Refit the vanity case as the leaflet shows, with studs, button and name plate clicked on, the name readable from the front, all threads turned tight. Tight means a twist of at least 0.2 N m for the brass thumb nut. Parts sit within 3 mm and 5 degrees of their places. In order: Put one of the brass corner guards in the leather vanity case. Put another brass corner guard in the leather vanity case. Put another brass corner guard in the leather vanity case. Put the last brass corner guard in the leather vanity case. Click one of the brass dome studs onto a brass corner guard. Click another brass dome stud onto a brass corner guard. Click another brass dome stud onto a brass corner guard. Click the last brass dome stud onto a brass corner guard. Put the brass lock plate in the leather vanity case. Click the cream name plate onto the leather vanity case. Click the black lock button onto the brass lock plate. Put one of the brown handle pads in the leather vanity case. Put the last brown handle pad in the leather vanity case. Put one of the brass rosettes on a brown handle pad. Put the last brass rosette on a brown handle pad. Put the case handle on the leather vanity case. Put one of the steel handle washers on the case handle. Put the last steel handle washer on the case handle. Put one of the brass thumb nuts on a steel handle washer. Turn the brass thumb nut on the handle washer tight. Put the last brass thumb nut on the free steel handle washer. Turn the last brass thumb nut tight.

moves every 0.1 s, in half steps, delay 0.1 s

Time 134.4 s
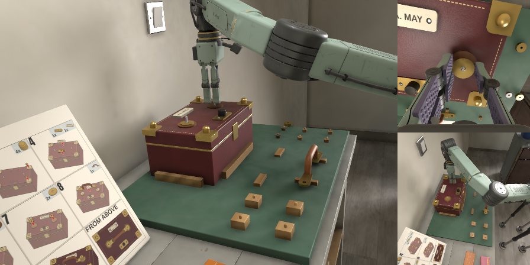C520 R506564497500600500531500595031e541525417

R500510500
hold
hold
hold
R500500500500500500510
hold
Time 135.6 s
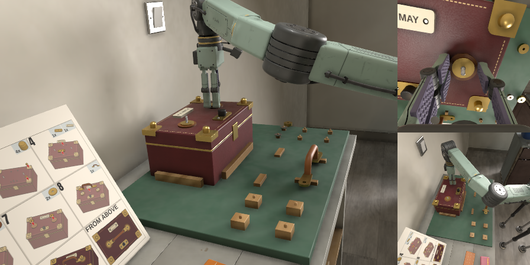C520 R506565497500600500531500595041e541526417

R519462483500488500500e512472482
R537462465500472500494
R559476445500456500500
R573494430500446500500
R580512423500440500500
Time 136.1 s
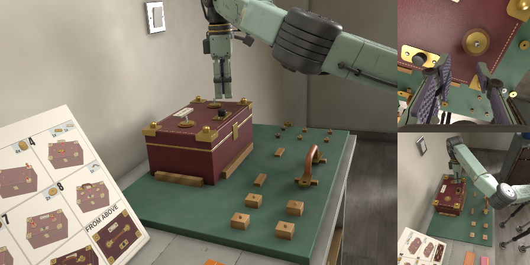C520 R517558486499600500503500600035e546519404

R580520423499438498500
R581528424501438497500
R581532424501438497500
R581532424499438498500e540514414
R579532425498440496500e542518419
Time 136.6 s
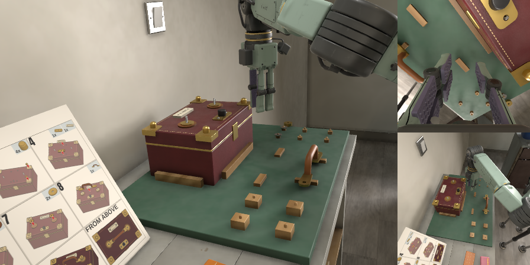C520 R537565467499600500451499587035e556518380

R580534423500440496500
R578534423501440497500
R574532429499444498500
R566530440499450498500e555512440
R544526460499466498500e529528460
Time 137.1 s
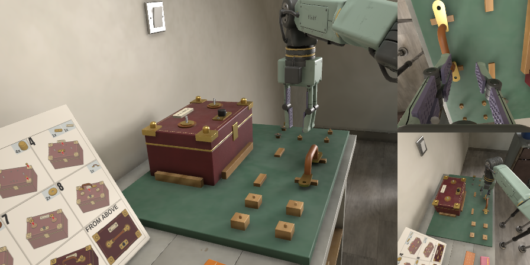C520 R556573449499600500415499553035e571519360

R525522476499480498500e507534475
R509516490
R503508497499498498500
R500504500
hold
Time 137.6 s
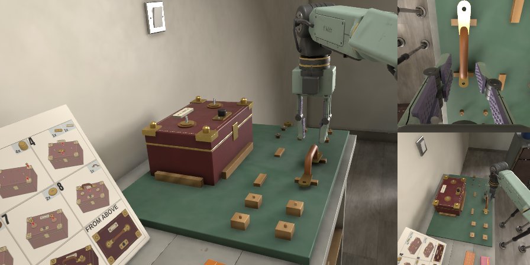C520 R560576446500600500411500545035e572524357

hold
hold
R500510500
R500522500
R500536500
R500540500
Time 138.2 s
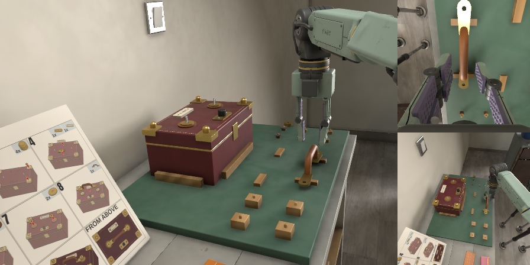C520 R559579446500600500411500545035e572526357

R502538499
R500530500
R500516500
hold
hold
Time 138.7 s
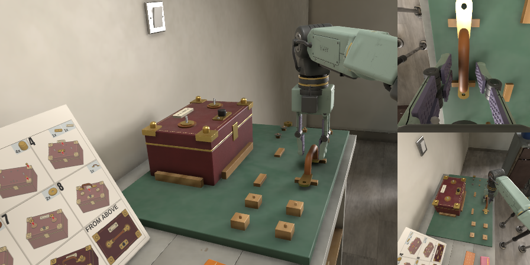C520 R560587446500600500411500546035e571528357

hold
R500500500500500500465
hold
hold
hold
hold
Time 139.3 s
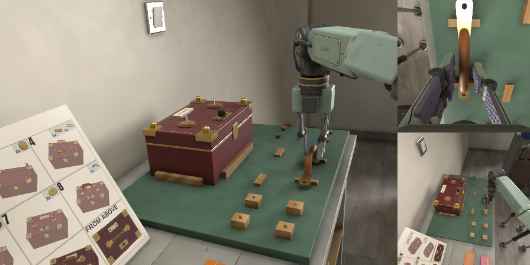C520 R560587446500600500411500546017e571528357

hold
hold
hold
hold
hold
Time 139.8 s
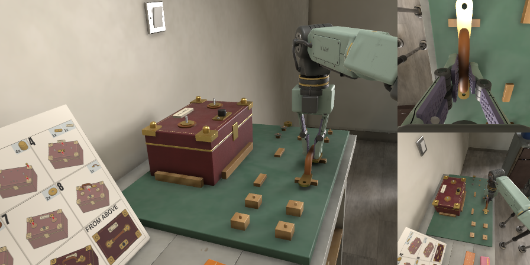C520 R560587446500600500411500546014e571528357

R500488500
R496472502
R479456511
R456444523
R434438534
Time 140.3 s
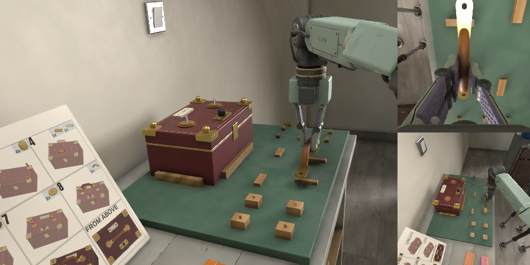C520 R555579448500600500411500546014e569525359

R419434541
R417432544
R417432544
R415432545
R414436543
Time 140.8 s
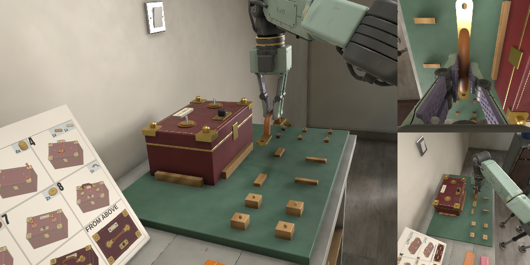C520 R534561459501600500411501546014e560518374

R411438546
R409446547
R405460549
R402474550
R405486549
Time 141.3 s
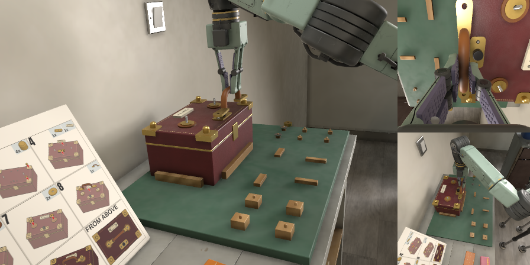C520 R511549471501600500411501546014e551514395

R415494545
R439504530
R462510518
R483510507
R494506502
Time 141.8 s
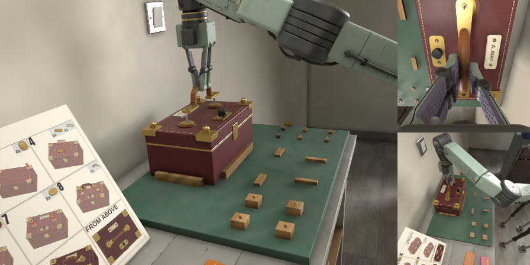C520 R497550478500600500411501545014e546516408

hold
hold
R500500500
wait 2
R500502500
R502506499
R502514499
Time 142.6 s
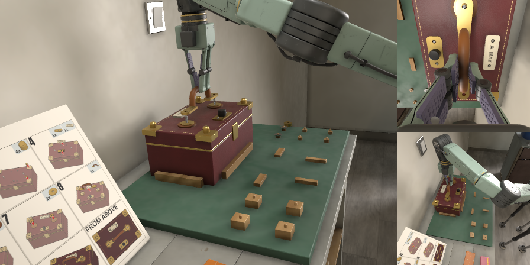C520 R497551479500600500411500546014e546516408

R500520500
R500524500
R500524500
hold
R499504498
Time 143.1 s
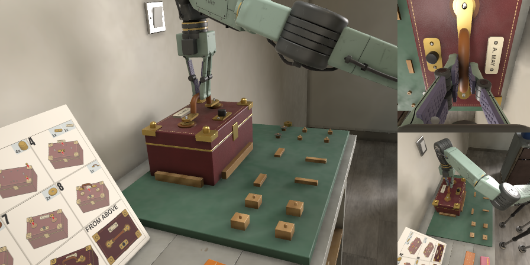C520 R497556479500600500411500546014e545518406

hold
hold
R500500500500500500510
hold
hold
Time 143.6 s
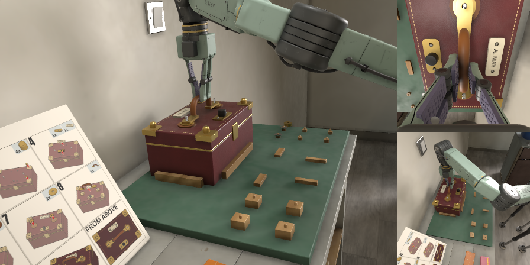C520 R497556478500600500411500546016e545518406

hold
hold
hold
R500488500
R503476501
R517464508
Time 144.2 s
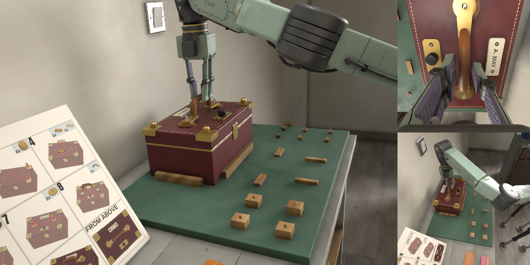C520 R497555478500600500411500545024e546517407

R536460518500500500511
R561472531
R583492541
R594510547
R596518548e507486501
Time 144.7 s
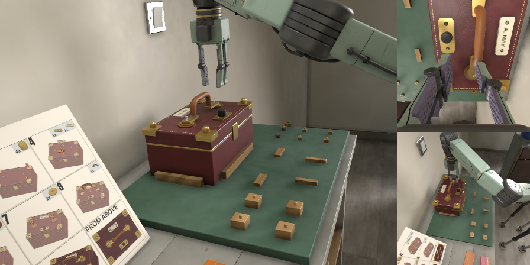C520 R510549485500600500411500546035e548513407

R594526547
R591534546e492512512
R589542545e480532519
R585550542e481530521
R577562539
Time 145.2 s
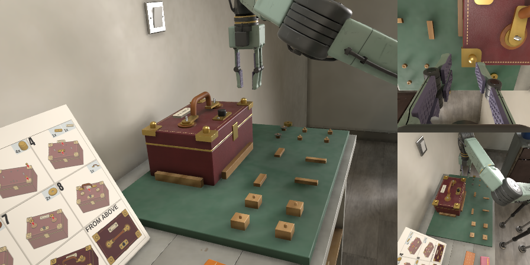C520 R534557497499600500411500545035e546516411

R566574533
R552590526
R539594520
R533590516
R528576514
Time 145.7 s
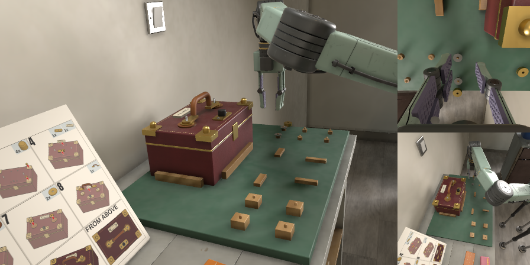C520 R549578504500600499411500545035e542523415

R519556509
R509534505
R503518501
hold
R499502498
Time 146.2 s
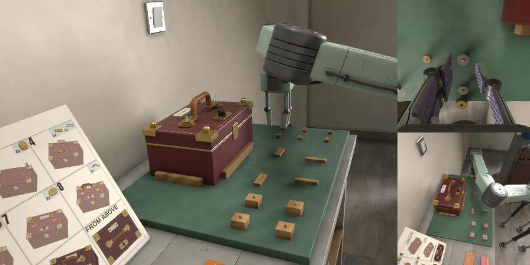C520 R552589506500600500411500546035e541526417

hold
hold
R500500500
R500502500
R500514500
R500526500
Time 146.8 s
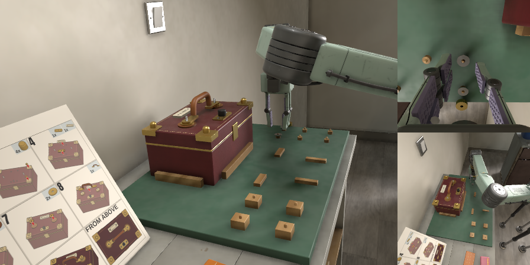C520 R552590506500600500411500545035e541527417

R500534500
R500530500
R500520500
hold
hold
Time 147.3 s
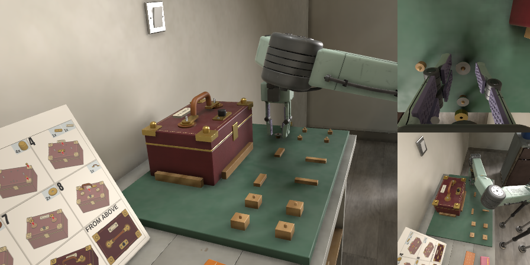C520 R552596506500600500411500545035e540530417

R500500500500500500465
R500500500
hold
hold
hold
hold
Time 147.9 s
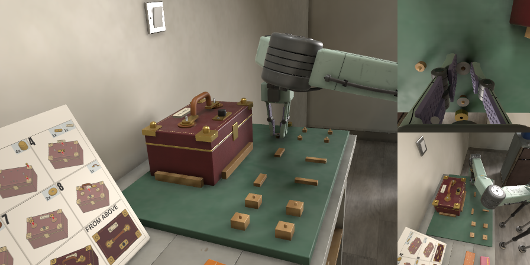C520 R552596506500600500411500545020e540530417

hold
hold
hold
hold
R500488500
R500472500
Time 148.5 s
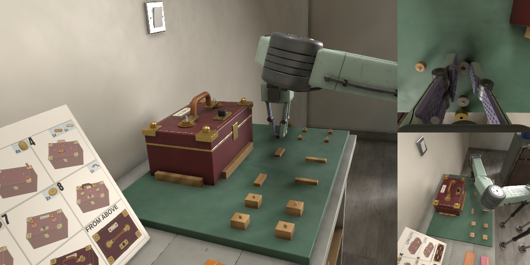C520 R552596506500600500411500545019e540529417

R494450496
R487432490
R480416484
R473404481
R466402477
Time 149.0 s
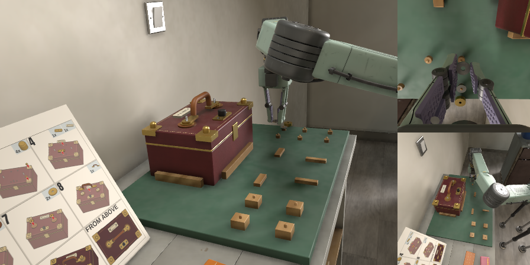C520 R549579504500600500411500545019e543522413

R460406473
R448416464
R434430452
R422448444
R417462442
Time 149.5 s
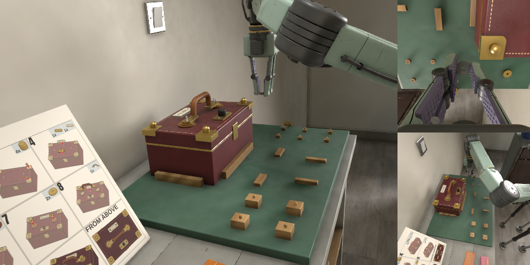C520 R536558495500600500411500545019e546516406

R413468439
R413470439
R413474439
R411478438
R412486440
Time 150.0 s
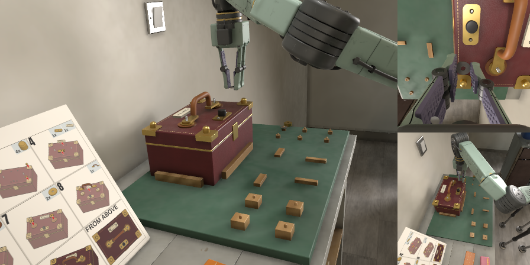C520 R514550479501600500411501545019e548517400

R412494440
R410500436
R413508439
R432528453
R452550468
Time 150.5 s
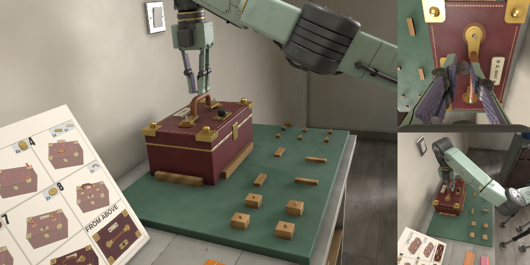C520 R491549463501600500411501545019e546520399

R477552486
R491538495
R498520501
R500510500
hold
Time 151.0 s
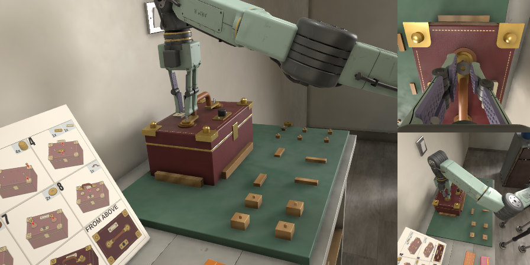C520 R487559460500600500411500545019e546524397

R500500500
hold
hold
R501502502
R501506502
R500512500
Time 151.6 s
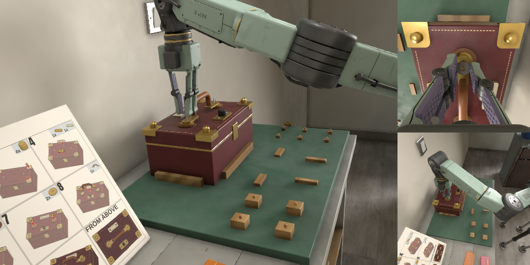C520 R487560460500600500411500545019e545524397

R500516500
R500520500
R500518500
R500512500
hold
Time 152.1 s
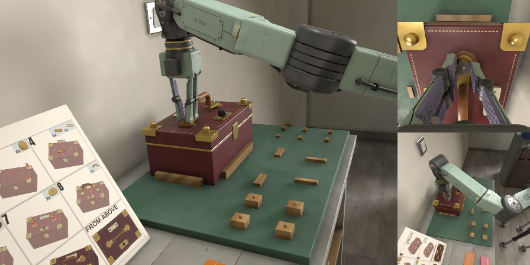C520 R487564460500600500411500546019e545526396

hold
hold
R500500500500500500510
hold
hold
hold
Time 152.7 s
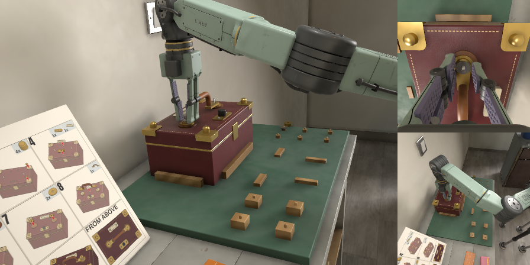C520 R487564460500600500411500545029e545526396

hold
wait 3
R499486498
R502470499
R510450509
R521436519500500500506
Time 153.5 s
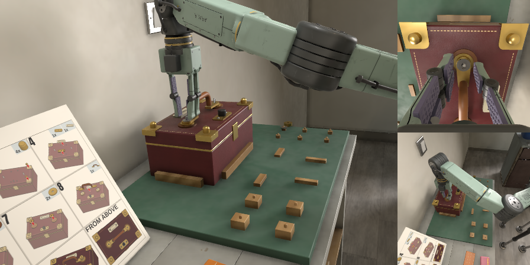C520 R488558461500600500411500545029e546524397

R544440538
R567452556
R583474569
R585492573
R586504574
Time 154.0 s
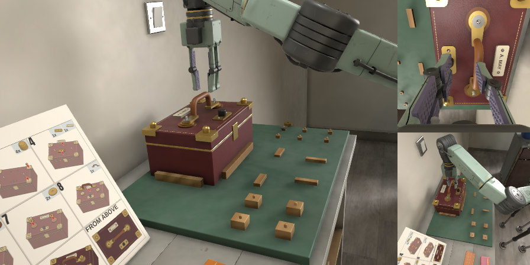C520 R504548475500600500411500545035e547517401

R588508574
R587516572
R588526574
R583536569
R580544566
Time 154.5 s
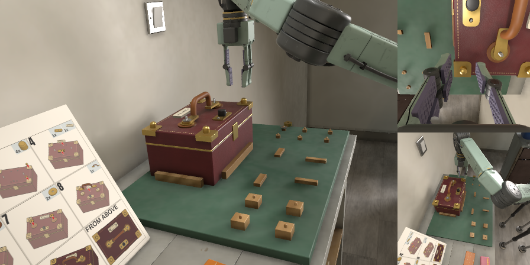C520 R527553493499600499411500545035e546516409

R577552565
R575560564
R568566558
R567574556
R564576553
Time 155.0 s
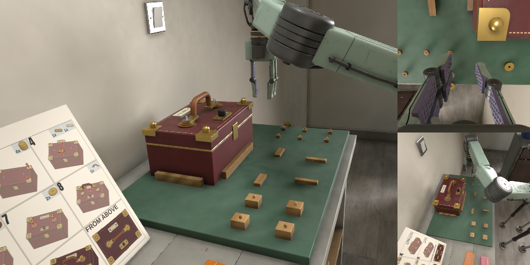C520 R545569509500600499411500545035e543520420

R561576552
R558572549
R550562542
R536548528
R520534516
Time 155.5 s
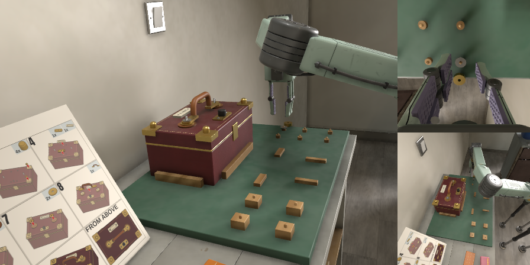C520 R559586520500600499411500545035e542525432

R507518506
R501510502
hold
hold
hold
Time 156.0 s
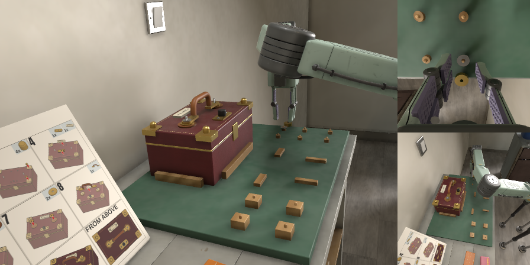C520 R560589521500600500411500545035e541527433

R499512498
R499526498
R500534500
R501530502
R500520500
hold
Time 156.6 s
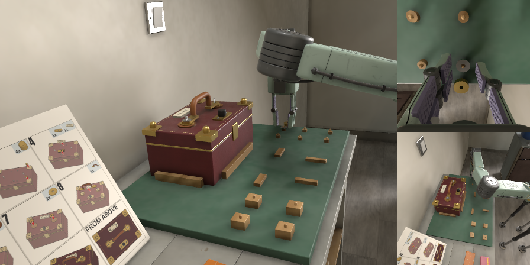C520 R560595521500600500411500545035e540530433

hold
R500498500500500500465
R500500500
hold
hold
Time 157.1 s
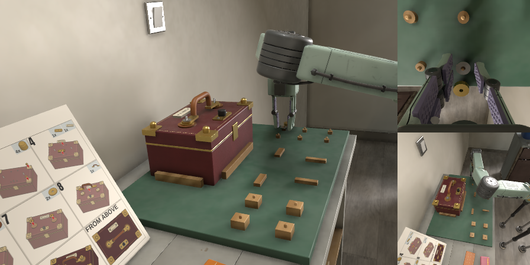C520 R560596521500600500411500545025e540530433

hold
hold
hold
hold
hold
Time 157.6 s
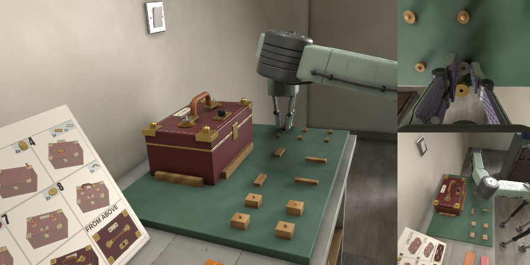C520 R560596521500600500411500545019e540530433

hold
R500488500
R497474499
R487456495
R473442488
R455430480
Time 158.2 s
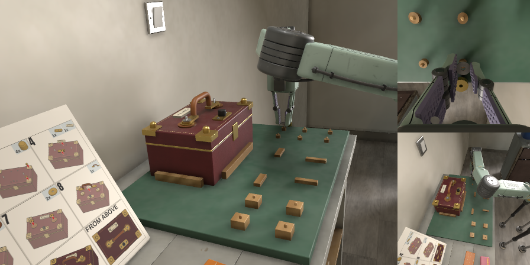C520 R558590521500600500411500545019e541526431

R441424473
R433422470
R430420469
R430426469
R424428465
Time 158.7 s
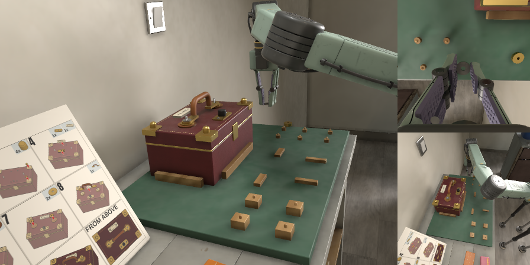C520 R542570513500600500411500545019e543520423

R419440463
R411458459
R404474458
R403486456
R411494459
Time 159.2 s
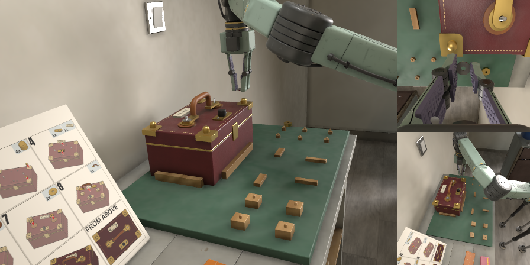C520 R520558503501600500411501545019e544519419

R424498465
R449506478
R471512488
R488512497
hold
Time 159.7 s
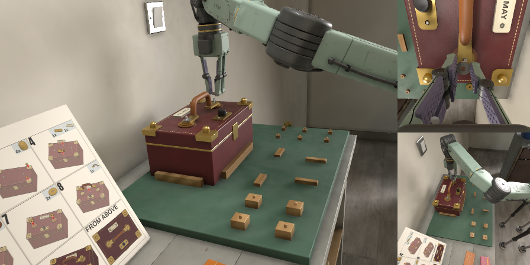C520 R506558497500600500411501545019e543520418

hold
hold
R500504500
R502506499
R502512499
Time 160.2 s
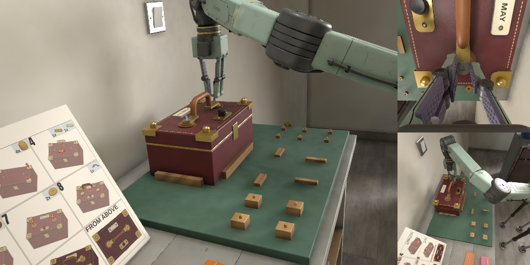C520 R506560497500600500411500545019e543521418

R501516502
R498520501
R500518500
R499512498
R500504500
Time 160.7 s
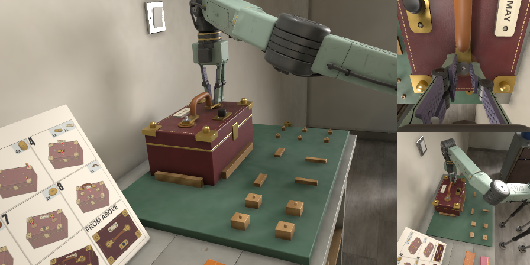C520 R506564497500600500411500545019e542523417

R500500500
hold
R500500500500500500510
hold
hold
hold
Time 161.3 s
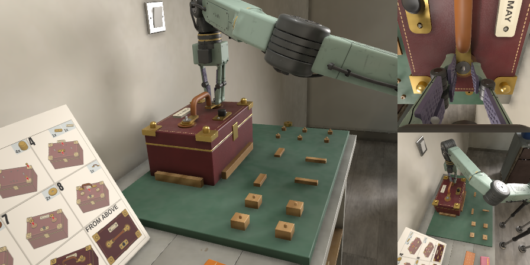C520 R506564497500600500411500545029e542523417

hold
hold
R500488500
R502474504
R508468525
R519474551500500500511
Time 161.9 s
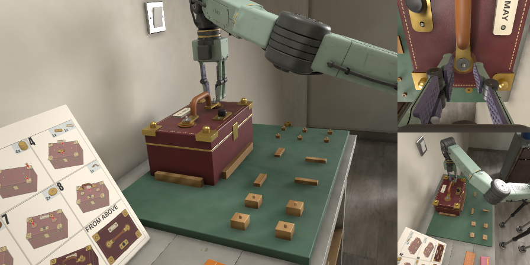C520 R506560498500600500411500545029e543521419

R530494581
R534518596
R532544597
R531560589
R526578576
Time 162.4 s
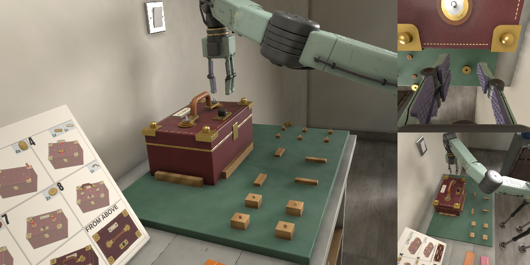C520 R514566520501600499411501545040e543523438

R523588564
R518588553
R517578545
R511560530
R504540516
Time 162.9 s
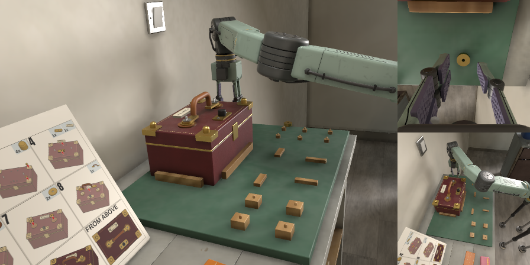C520 R519586534500600499411501545040e542533447

R500520504
R501510502
hold
hold
hold
R499506498
